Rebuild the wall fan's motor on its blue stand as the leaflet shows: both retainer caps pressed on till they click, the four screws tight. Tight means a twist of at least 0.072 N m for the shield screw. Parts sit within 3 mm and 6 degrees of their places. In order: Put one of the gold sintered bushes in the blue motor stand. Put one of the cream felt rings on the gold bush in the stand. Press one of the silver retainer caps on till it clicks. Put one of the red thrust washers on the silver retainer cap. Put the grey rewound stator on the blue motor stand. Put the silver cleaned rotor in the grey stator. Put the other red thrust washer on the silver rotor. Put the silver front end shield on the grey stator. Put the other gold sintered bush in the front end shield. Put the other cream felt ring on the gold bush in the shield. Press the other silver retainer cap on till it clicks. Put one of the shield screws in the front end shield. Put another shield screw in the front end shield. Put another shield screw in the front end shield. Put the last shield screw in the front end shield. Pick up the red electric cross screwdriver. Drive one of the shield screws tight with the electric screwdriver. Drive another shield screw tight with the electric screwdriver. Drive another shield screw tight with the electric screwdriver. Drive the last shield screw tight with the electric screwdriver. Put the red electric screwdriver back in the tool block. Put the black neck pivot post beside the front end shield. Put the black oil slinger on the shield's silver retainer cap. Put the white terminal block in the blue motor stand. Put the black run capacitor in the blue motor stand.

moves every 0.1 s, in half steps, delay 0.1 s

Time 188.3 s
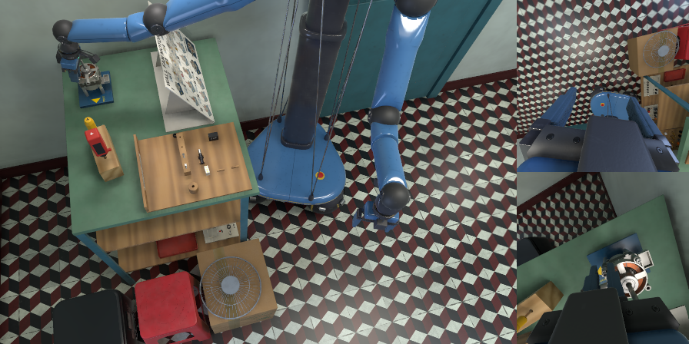C563 R347806505481598500500500600018e438734505 L608807361500600500401500516094e618766438

R509470482
R522460450
R532454422
R534452409
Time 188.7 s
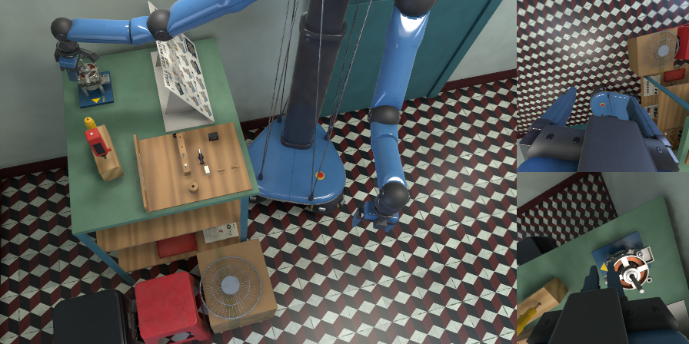C563 R349800500480598500500500600018e441739503 L608807361500600500401500516094e618766438

R535452405
R533452405500500500500
R531454406500500500504
R533456405498500500500
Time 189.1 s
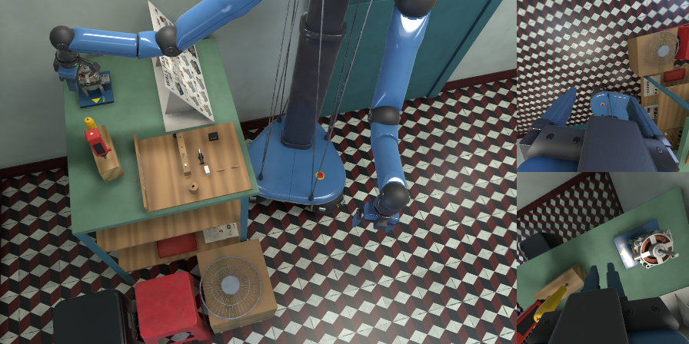C563 R357789480480598500500500600018e446746493 L608807361500600500401500516094e618766438

R535456405
R539458406498502500500
R541460406498502500500
R547464407496500501500
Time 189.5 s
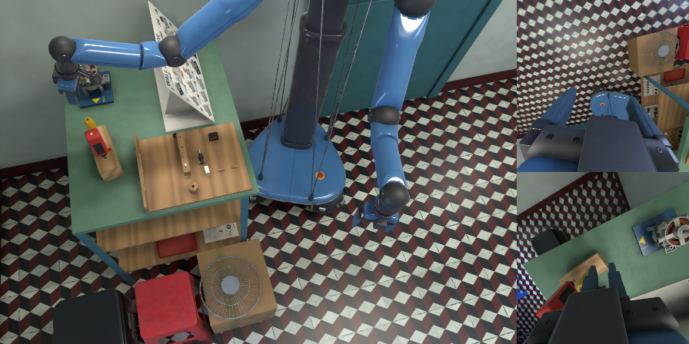C563 R366779456479598499501501600022e450746480 L608807361500600500401500516094e618766438

R556466412494500501500
R565474418494502501500
R575484425494502501500
R584498431494500501500
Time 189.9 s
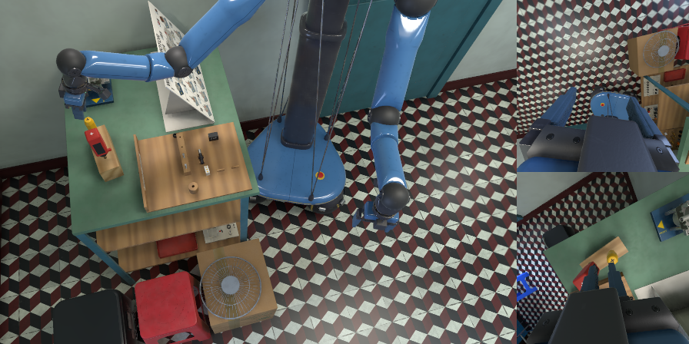C563 R379772437477597495502505600022e457750472 L608807361500600500401500516094e618766438

R590514442494500499500
R592532456493502497500
R590546469495502497500
R588560481497500496500
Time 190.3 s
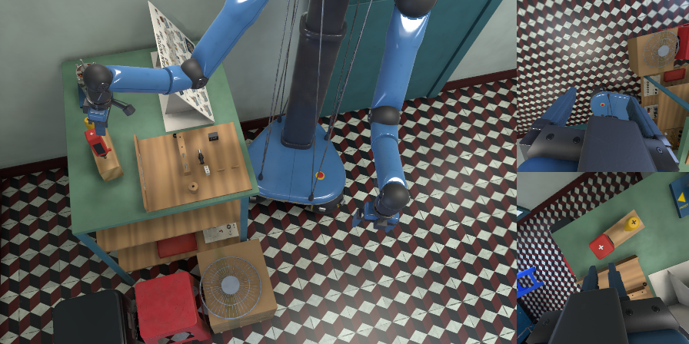C563 R399777425478597491503510599022e470760471 L608807361500600500401500516094e618766438

R586568492497500494500
R585572502498500490500
R583572511502500488500
R584572514504502487500
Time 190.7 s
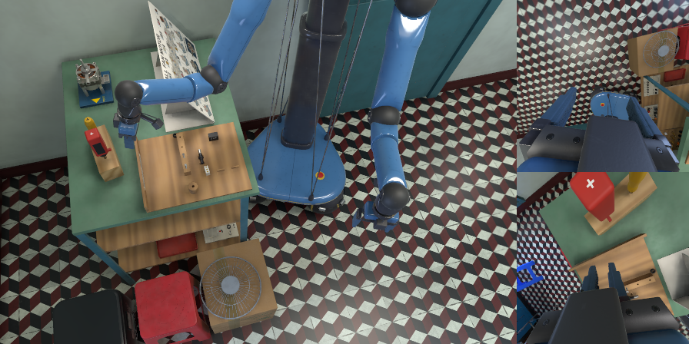C563 R418792424483598490504510599022e484770477 L608807361500600500401500516094e618766438

R585570520506502487500
R587568526508500485500
R586564528508500485500
R584558531508502487500
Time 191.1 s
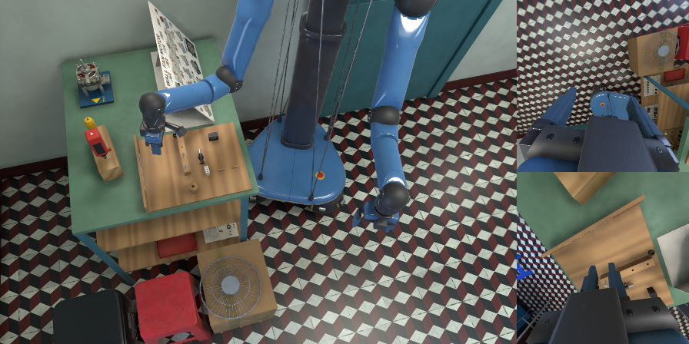C563 R434806428492599494505506600022e494775483 L608807361500600500401500516094e618766438

R571546527508502488500
R550530518505500493500
R526516510
R511506502
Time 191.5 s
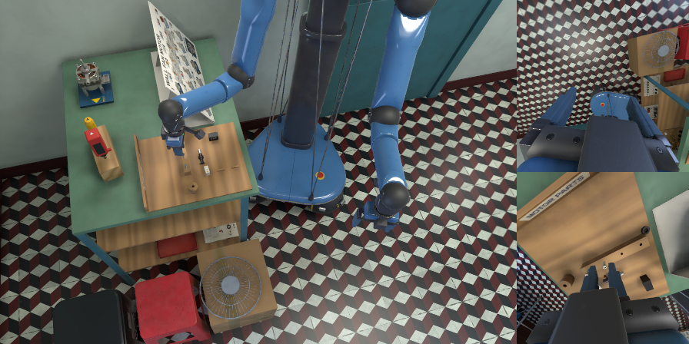C563 R450816433499600500506500600022e503779490 L608807361500600500401500516094e618766438

hold
hold
hold
hold
hold
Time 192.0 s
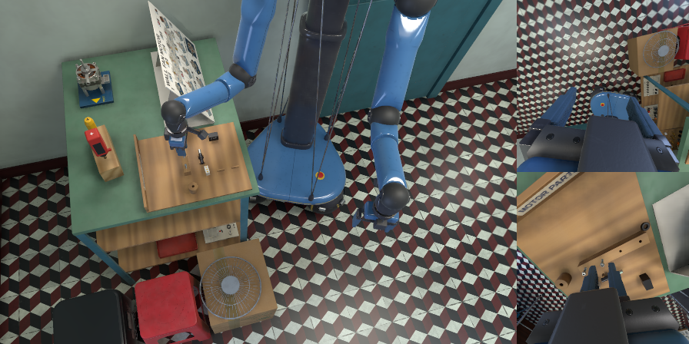C563 R451817434500600500506500600022e504779490 L608807361500600500401500516094e618766438

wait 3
R500504500
R500510498
R500524498
R500536500
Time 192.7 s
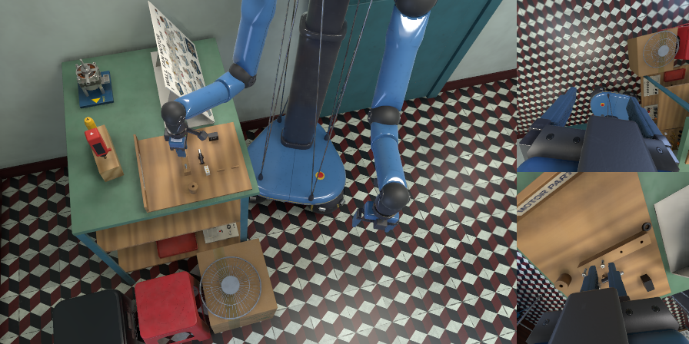C563 R451819433500600500506500600022e504779490 L608807361500600500401500516094e618766438

R500528500
hold
hold
R500498502500500500478
hold
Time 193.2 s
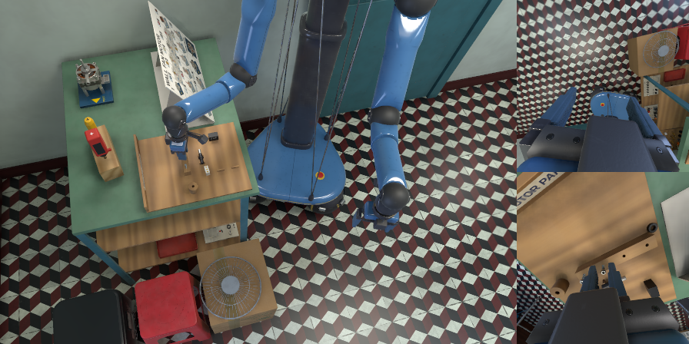C563 R451823433500600500506500600022e505779491 L608807361500600500401500516094e618766438

hold
hold
hold
hold
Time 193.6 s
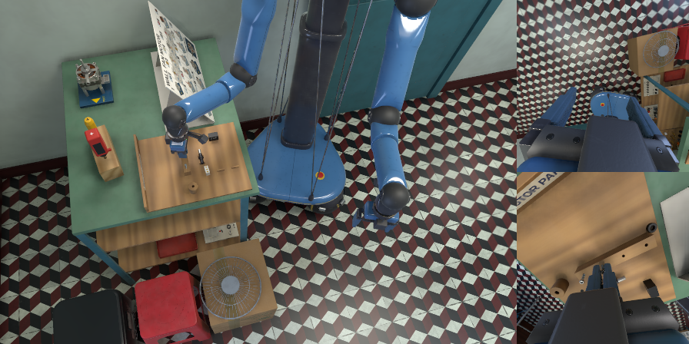C563 R451823433500600500506500600008e505779491 L608807361500600500401500516094e618766438

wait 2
R500480500
R500458500
R500452500
R495454497498500500500
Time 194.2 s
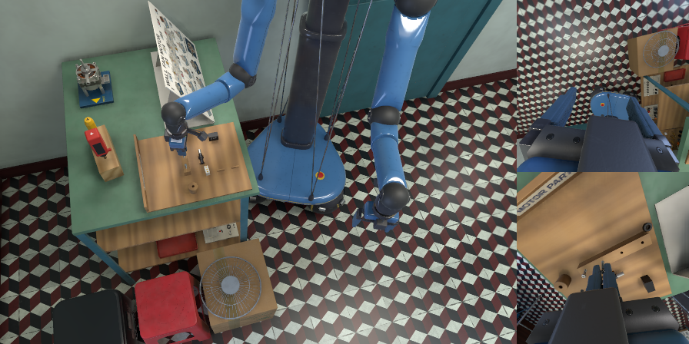C563 R451816433500600500506500600008e504779490 L608807361500600500401500516094e618766438

R464462482496500503500
R431468465495500505500
R414466458495500505500
R408460457497500505500
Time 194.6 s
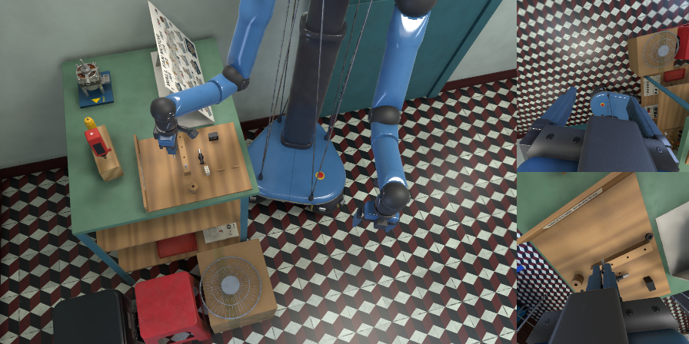C563 R438808427497600496506504600008e494775482 L608807361500600500401500516094e618766438

R410454458497500505500
R412448460497500505500
R415444462
R415444464499498504500
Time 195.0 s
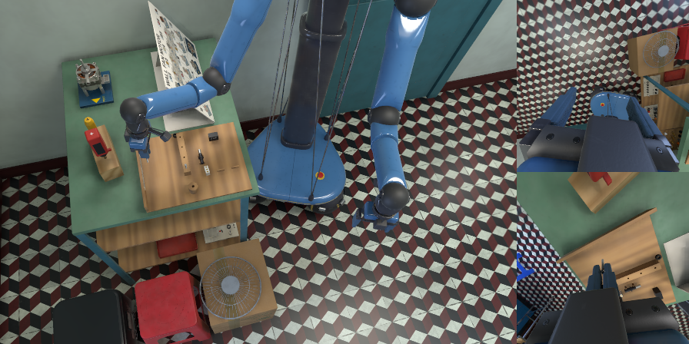C563 R419797418495600495506506600008e478765471 L608807361500600500401500516094e618766438

R415444464
R414444468
R411444474
R410444483500500500500
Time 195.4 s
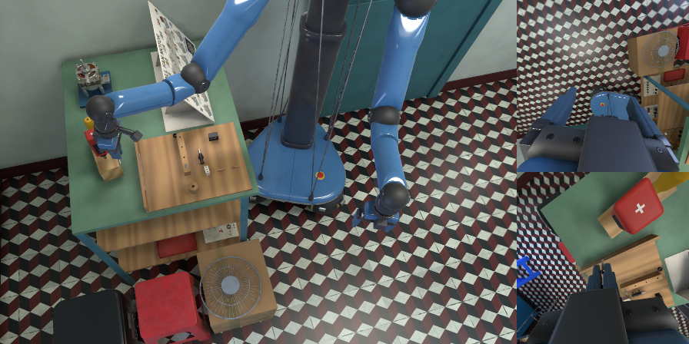C563 R399785411494600495505506600008e463749462 L608807361500600500401500516094e618766438

R409446499
R408450517502500502500
R412458541
R421466560502498500500
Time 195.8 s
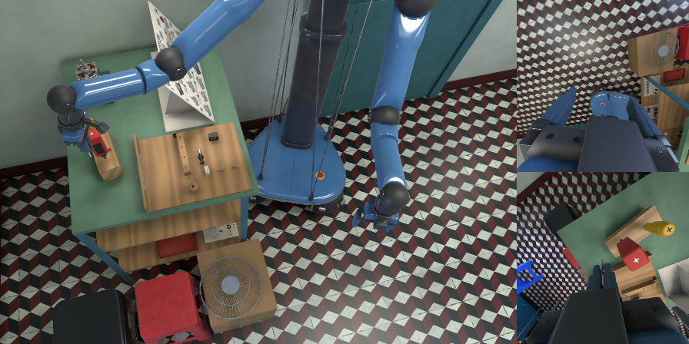C563 R381776412494600496505504600008e452733459 L608807361500600500401500516094e618766438

R432480578
R444490592502500500500
R458500600502500500500
R468506603502498498500
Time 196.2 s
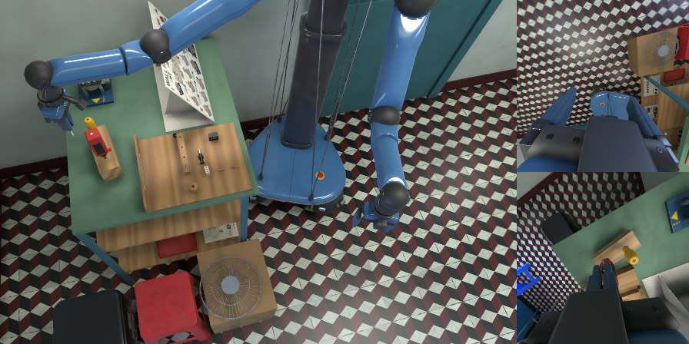C563 R367772431495600497504503600008e442723466 L608807361500600500401500516094e618766438

R479514605
R483516606504500497500
R489520607
R493522605502500498500
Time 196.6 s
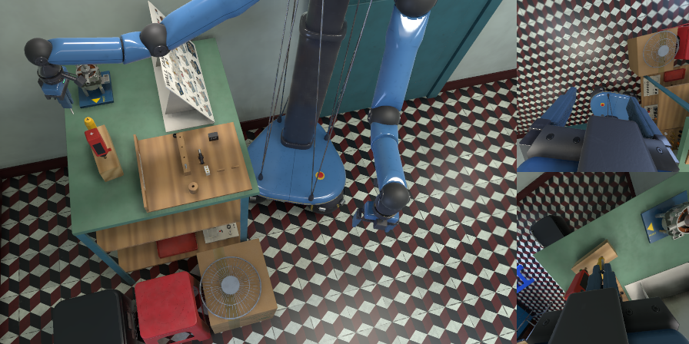C563 R362775457497600499503501600008e439730481 L608807361500600500401500516094e618766438

R497528604
R499530606502500498500
R501530605502498498500
R503530603502498498500
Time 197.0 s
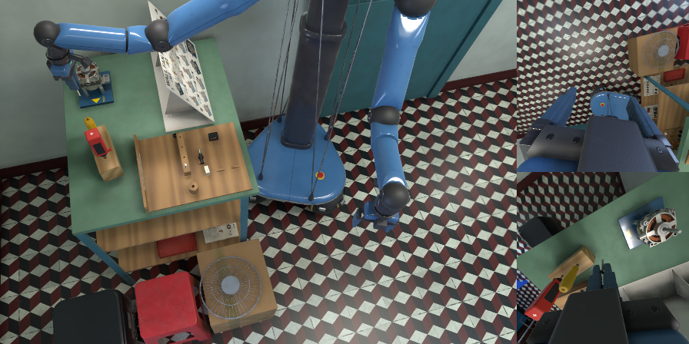C563 R362782480498600499503501600008e440737493 L608807361500600500401500516094e618766438

R507534602
R509536600
R509532588
R508526574502500498500
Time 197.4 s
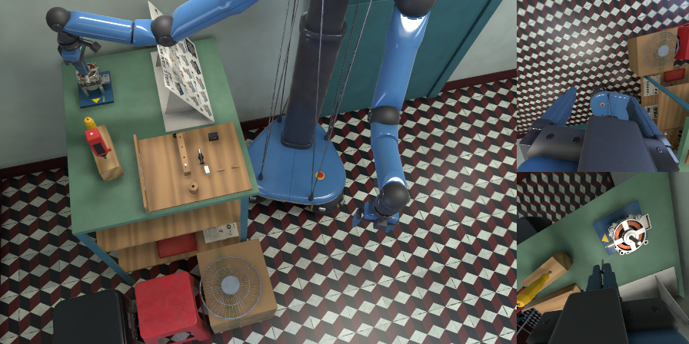C563 R363789499499600499502501600008e442742501 L608807361500600500401500516094e618766438

R505518552
R503512532
R502506514
hold
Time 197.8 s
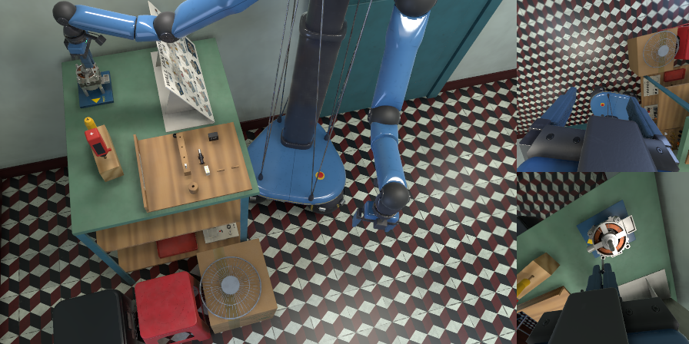C563 R364793510500600500502500600008e443743507 L608807361500600500401500516094e618766438

hold
hold
hold
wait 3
R500508500
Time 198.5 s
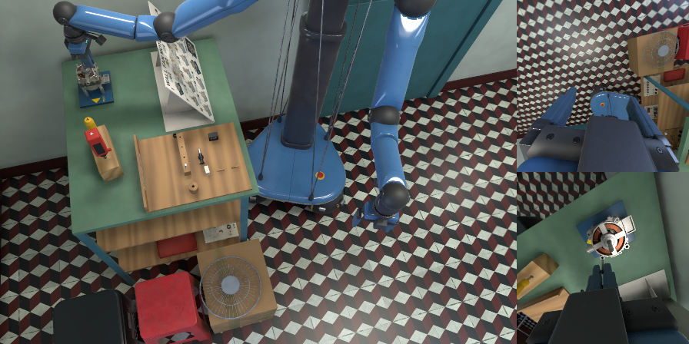C563 R364793510500600500502500600008e444743507 L608807361500600500401500516094e618766438

R500516500
R502518500
R502516500
R500526500
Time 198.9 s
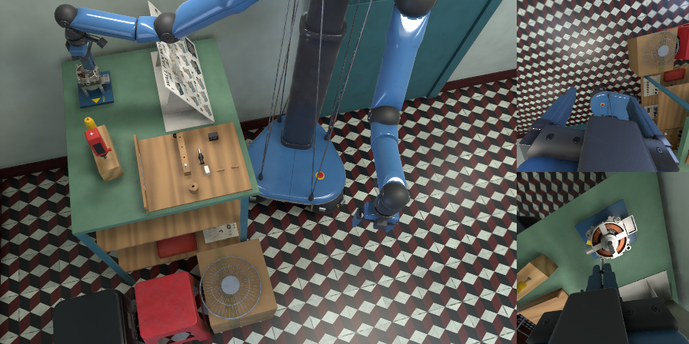C563 R364796509500600500502500600008e444744507 L608807361500600500401500516094e618766438

R500536500
R500538500
R500536500
R500526500
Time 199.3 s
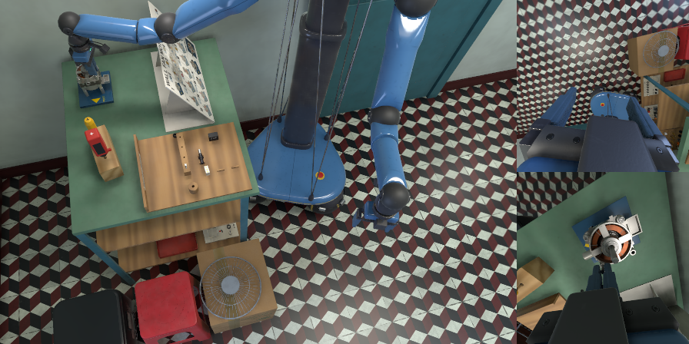C563 R364805509500600500502500600008e444744507 L608807361500600500401500516094e618766438

R500514502
hold
R500500500
hold
hold
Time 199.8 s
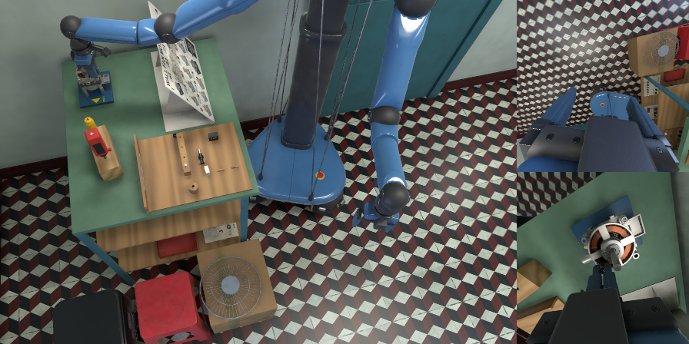C563 R364807509500600500502500600008e444744507 L608807361500600500401500516094e618766438

R500500500498500502510
hold
R500500502500500500500
hold
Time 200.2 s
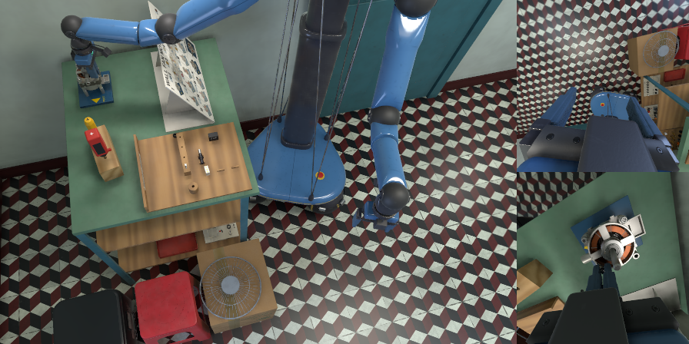C563 R364807509499600500502500600011e445745507 L608807361500600500401500516094e618766438

hold
R500498500
R500492500
R500482500
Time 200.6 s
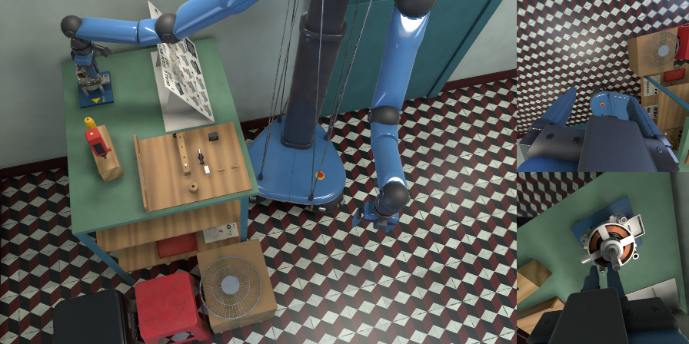C563 R364806510500600500502500600018e444745507 L608807361500600500401500516094e618766438

R500470478
R498460441
R500454415
R502450402500500502500
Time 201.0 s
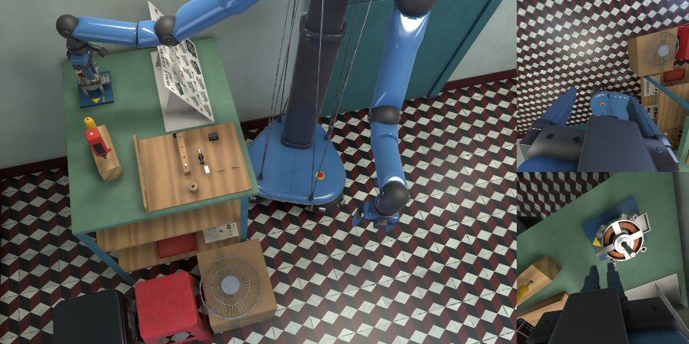C563 R364799501499600500502500600018e444744504 L608807361500600500401500516094e618766438

R504450400
R508452401499502504500
R512454403497502505504
R516456402497500505500
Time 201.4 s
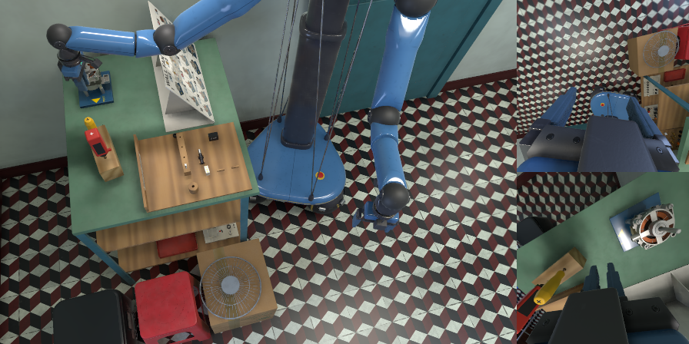C563 R365789479497600500503500600018e445744494 L608807361500600500401500516094e618766438

R520454401497500507500
R524458401497502509500
R530462402495502509500
R536464403493500507500
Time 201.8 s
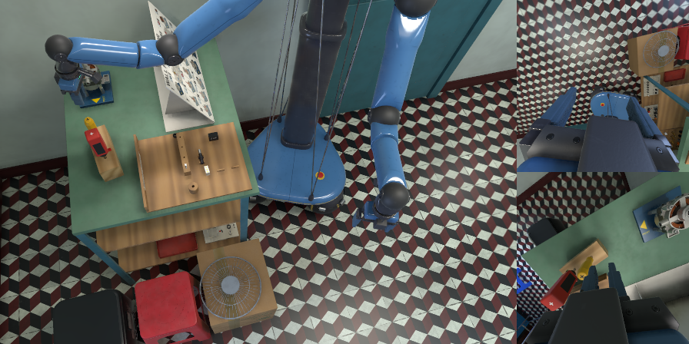C563 R370779457491600498504503600022e447744484 L608807361500600500401500516094e618766438

R543468406493500507500
R549474407493500507500
R560484411493500507500
R569494417491500506500
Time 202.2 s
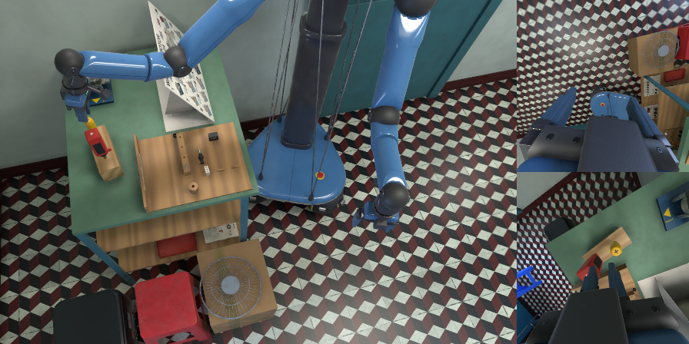C563 R382772433484598492504509600022e456748472 L608807361500600500401500516094e618766438

R579506428490500504500
R587520439492500503500
R592536454496500501500
R592548470497502496500
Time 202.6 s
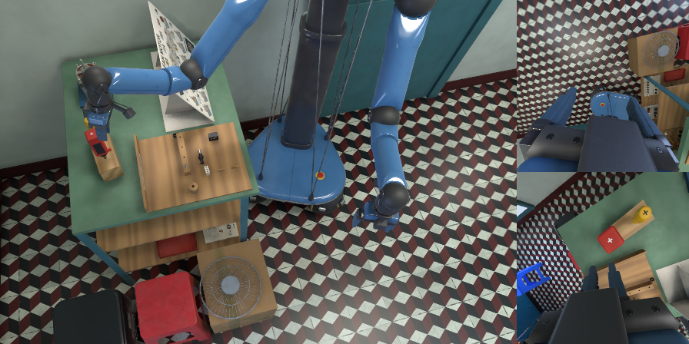C563 R401777420481597487504514599022e468758469 L608807361500600500401500516094e618766438

R590556483
R590564493501500494500
R589568499504500489500
R588570504506500489500
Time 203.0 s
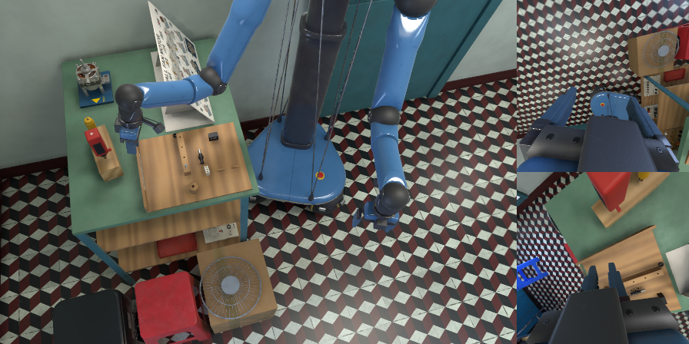C563 R419789417485598487505513599022e479766472 L608807361500600500401500516094e618766438

R586570508508500488500
R587570512510500486500
R587570514510500486500
R586570516510500488500
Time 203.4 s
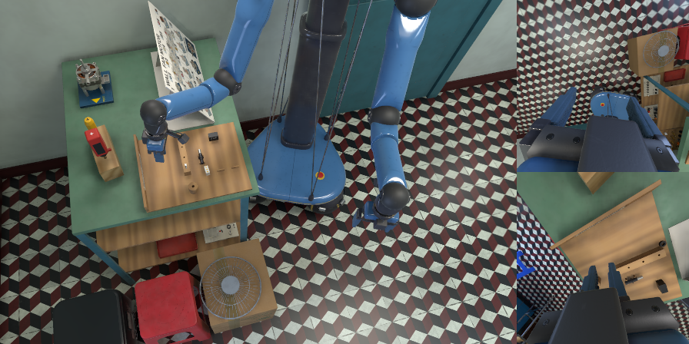C563 R440806420495600495506505600022e494774479 L608807361500600500401500516094e618766438

R574560516509500490500
R555546515505500495500
R534528511504500497500
R513510506
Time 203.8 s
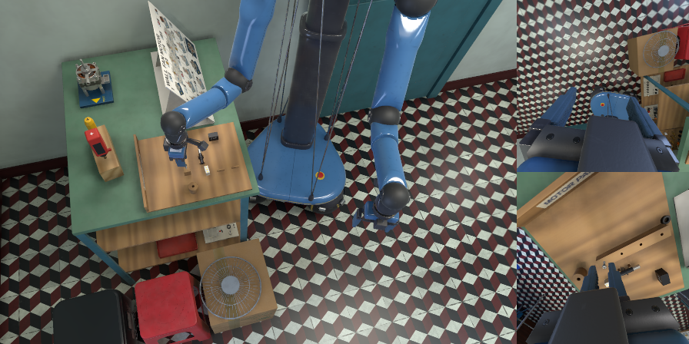C563 R453816423499600500506500600022e500777483 L608807361500600500401500516094e618766438

hold
R500500500
hold
hold
hold
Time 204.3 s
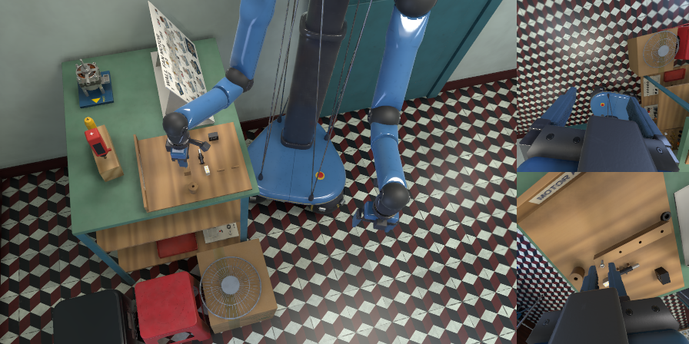C563 R453817423500600500506500600022e501777484 L608807361500600500401500516094e618766438

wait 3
R500502498
R501508496
R502524498
R500538500
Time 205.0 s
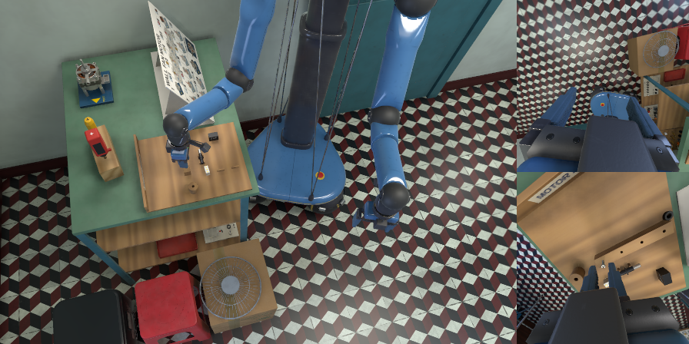C563 R454820422500600500506500600022e501778484 L608807361500600500401500516094e618766438

R500528500
hold
hold
R500498502500500500478
hold
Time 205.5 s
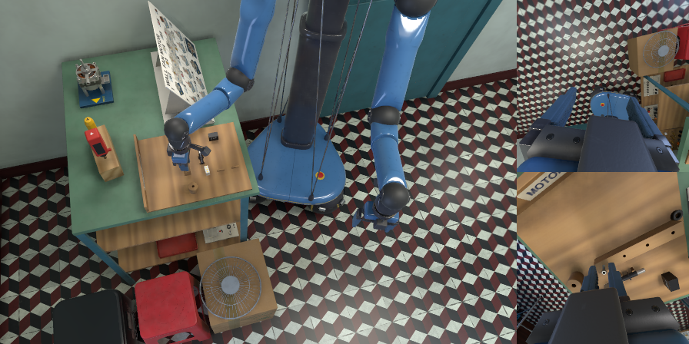C563 R454823422500600500506500600022e502778485 L608807361500600500401500516094e618766438

hold
R500500500
hold
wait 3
R500480500
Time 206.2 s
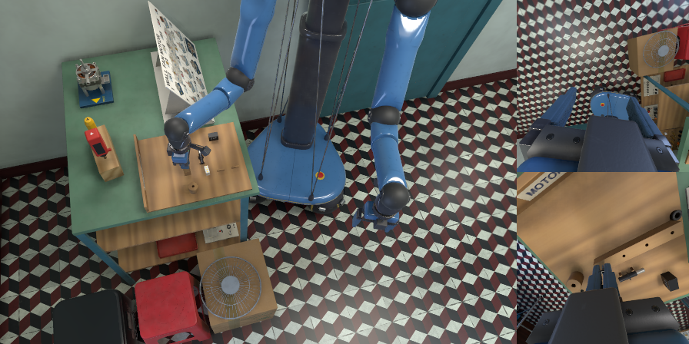C563 R454823422500600500506500600008e502778485 L608807361500600500401500516094e618766438

R500456500498500500500
R503428504493500505500
R497414509487500508500
R467444522491500506500
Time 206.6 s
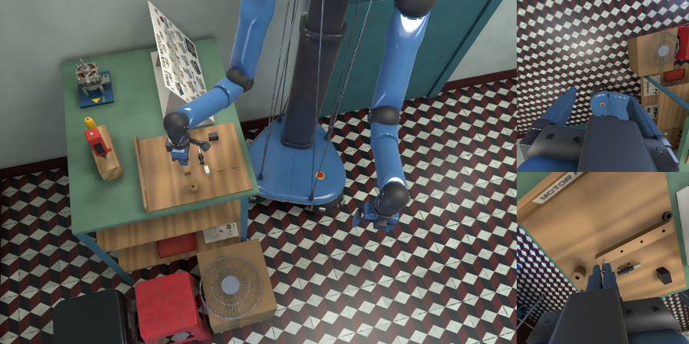C563 R454814422498600497506503600008e502778485 L608807361500600500401500516094e618766438

R430484532496500503500
R410496541498500502500
R407490550497500505500
R414478557495500509500
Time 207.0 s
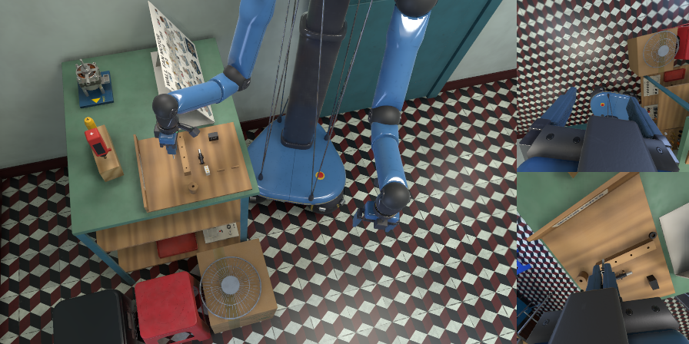C563 R441806429495600492506508599008e497777485 L608807361500600500401500516094e618766438

R421466562496502511500
R428456567494502513500
R434450568494502515500
R439448569495502519500
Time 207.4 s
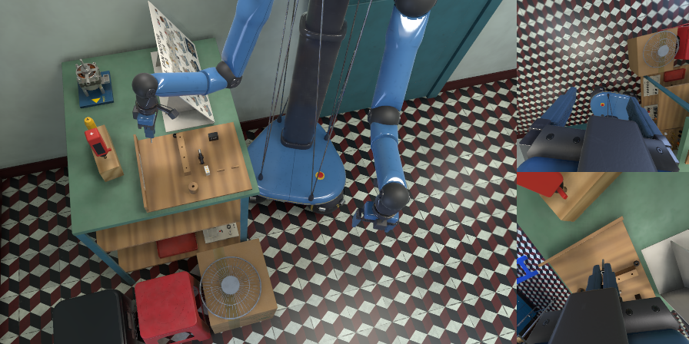C563 R423800442488599488506513599008e491776488 L608807361500600500401500516094e618766438

R441446573495502521500
R445444574497502521500
R448440576498502523500
R450440575500502524500
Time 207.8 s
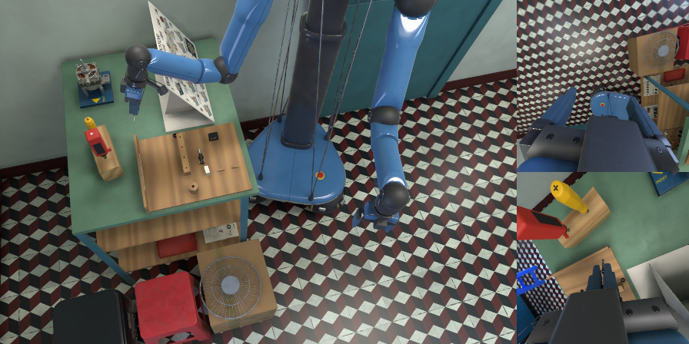C563 R409786460471594484505518598008e487775494 L608807361500600500401500516094e618766438

R452442577502504524500
R453446581504504522500
R449452584505504519500
R447458586509506515500
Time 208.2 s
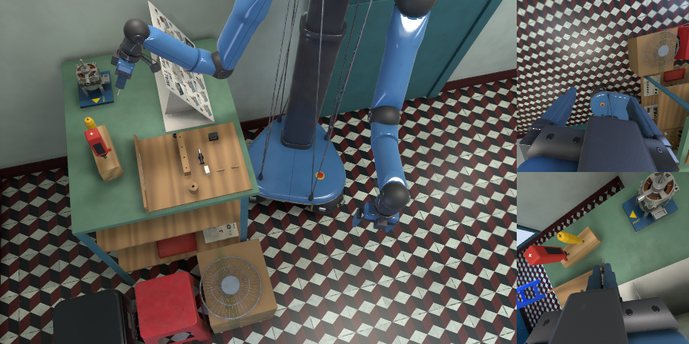C563 R399775475457589486504518598008e484775497 L608807361500600500401500516094e618766438

R447462586510506509500
R446472588511504502500
R444482590512504496500
R446494588510506488500
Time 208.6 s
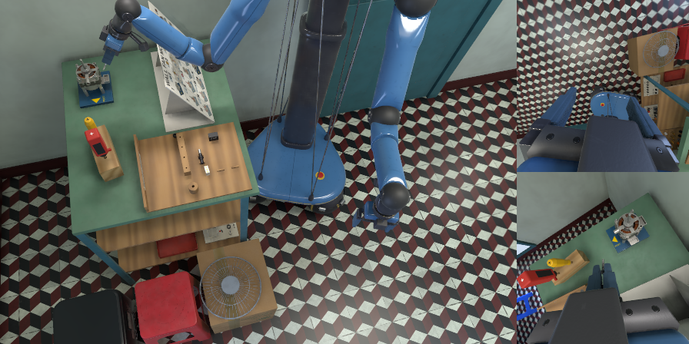C563 R386767497451587494506510599008e472769504 L608807361500600500401500516094e618766438

R446504588509504482500
R447516586508504474500
R450530579505504469500
R452548563502502465500
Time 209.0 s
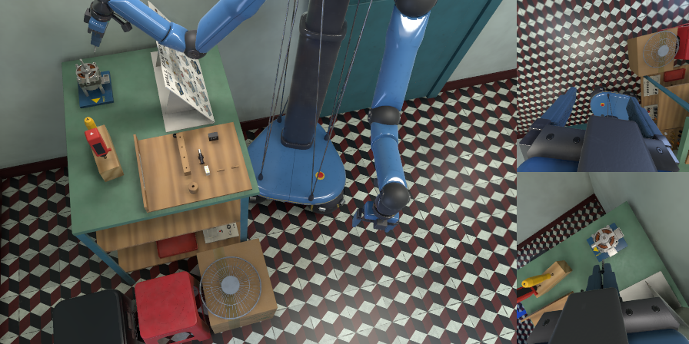C563 R375768514463593500510504599008e461761509 L608807361500600500401500516094e618766438

R455562546500502465500
R464566524499502470500
R469566507498500476500
R473564498499500480500
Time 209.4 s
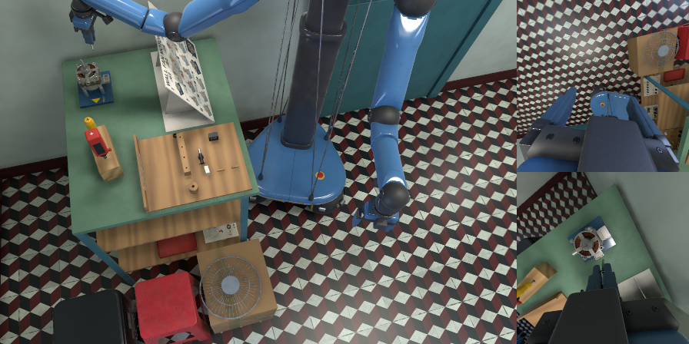C563 R365782525490600501512500599008e445745515 L608807361500600500401500516094e618766438

R479552495498500486500
R485536494499500492500
R491518495
hold
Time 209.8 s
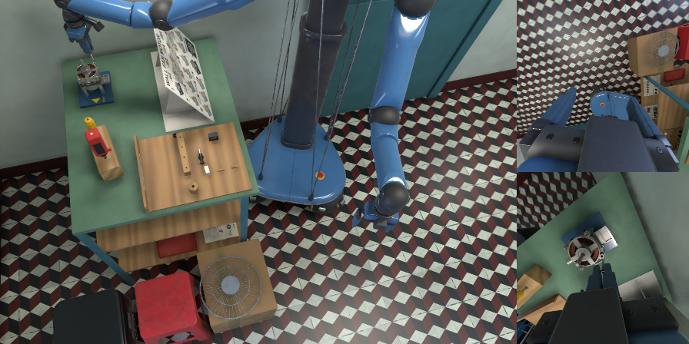C563 R360792525500600500512500599008e440737515 L608807361500600500401500516094e618766438

R502500500
R502500500
hold
hold
